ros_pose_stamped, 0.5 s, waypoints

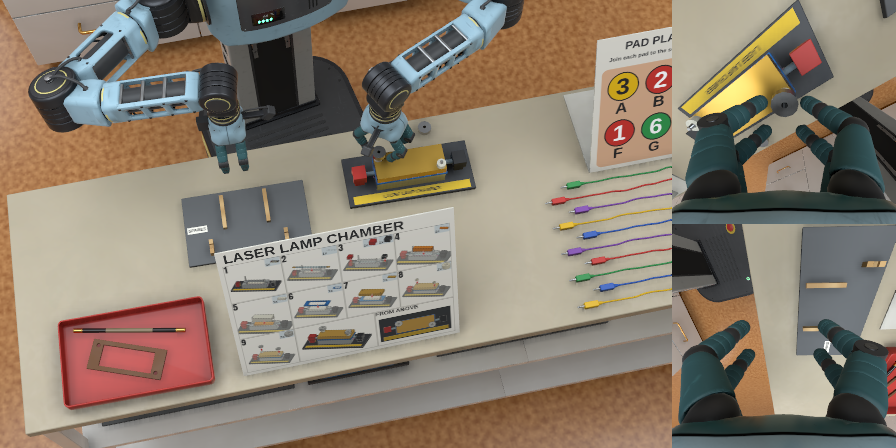R 350 -200 937, 0 0 -100, 98 -21 0, 70, tips 19 -43 131, 19 43 131, -19 43 131, -19 -43 131. L 432 82 893, 0 0 -100, -73 -68 0, 33, tips 19 25 131, 19 -25 131, -19 -22 130, -19 22 130. Base. Camera 1239 -310 2625, -36 13 -92, 36 93 -1
right_pose: {position: {x: 0.3503, y: -0.1998, z: 0.9370}, orientation: {x: 0.778, y: 0.628, z: 0.001, w: 0.000}}
right_gripper: {position: 0.0700}
right_thumb: {thumb_x: 0.0185, thumb_y: -0.0429, thumb_z: 0.1307}
right_index: {index_x: 0.0186, index_y: 0.0433, index_z: 0.1311}
right_middle: {middle_x: -0.0186, middle_y: 0.0431, middle_z: 0.1310}
right_ring: {ring_x: -0.0186, ring_y: -0.0428, ring_z: 0.1310}
left_pose: {position: {x: 0.4319, y: 0.0820, z: 0.8929}, orientation: {x: -0.917, y: 0.398, z: -0.001, w: 0.001}}
left_gripper: {position: 0.0331}
left_thumb: {thumb_x: 0.0186, thumb_y: 0.0245, thumb_z: 0.1310}
left_index: {index_x: 0.0186, index_y: -0.0248, index_z: 0.1314}
left_middle: {middle_x: -0.0186, middle_y: -0.0220, middle_z: 0.1304}
left_ring: {ring_x: -0.0186, ring_y: 0.0220, ring_z: 0.1305}
base: {forward: 0.0000, left: 0.0000, turn_left: 0.000}

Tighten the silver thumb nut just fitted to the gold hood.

right_pose: {position: {x: 0.3503, y: -0.2000, z: 0.9369}, orientation: {x: 0.778, y: 0.628, z: 0.001, w: 0.001}}
right_thumb: {thumb_x: 0.0185, thumb_y: -0.0432, thumb_z: 0.1307}
right_index: {index_x: 0.0186, index_y: 0.0432, index_z: 0.1310}
right_middle: {middle_x: -0.0186, middle_y: 0.0428, middle_z: 0.1310}
right_ring: {ring_x: -0.0186, ring_y: -0.0438, ring_z: 0.1310}
left_pose: {position: {x: 0.4287, y: 0.0588, z: 0.8927}, orientation: {x: -0.968, y: -0.252, z: 0.000, w: 0.000}}
left_gripper: {position: 0.0330}
left_thumb: {thumb_x: 0.0186, thumb_y: 0.0245, thumb_z: 0.1311}
left_index: {index_x: 0.0186, index_y: -0.0249, index_z: 0.1315}
left_middle: {middle_x: -0.0186, middle_y: -0.0242, middle_z: 0.1308}
left_ring: {ring_x: -0.0186, ring_y: 0.0246, ring_z: 0.1308}
base: {forward: 0.0001, left: 0.0001, turn_left: 0.000}
